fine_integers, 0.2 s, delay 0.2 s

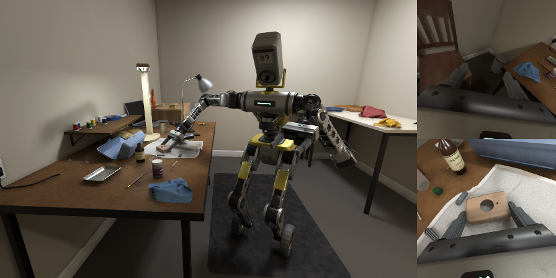R 360 -524 26, 76 -22 -61, -29 -96 0, 90. L 530 228 213, 89 -24 -39, -26 -96 0, 80. Base. Camera 1191 372 424, -79 -54 -28, -57 82 0
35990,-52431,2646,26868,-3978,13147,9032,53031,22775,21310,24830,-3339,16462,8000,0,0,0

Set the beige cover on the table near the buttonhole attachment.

35991,-52432,2248,26872,-3964,13136,8334,53032,22787,21331,24829,-3336,16466,8000,14,0,0
